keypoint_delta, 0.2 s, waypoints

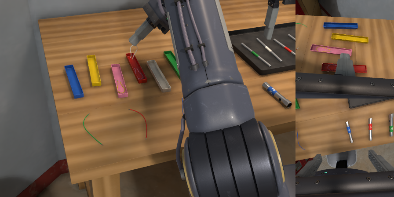R 333 342 712, 0 100 0, 98 0 21, 110. L -26 449 857, -68 70 -19, -27 0 96, 0. Camera 546, 1 60 80, 100 -2 0

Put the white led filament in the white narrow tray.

R500500500 L525501504499500503501499494
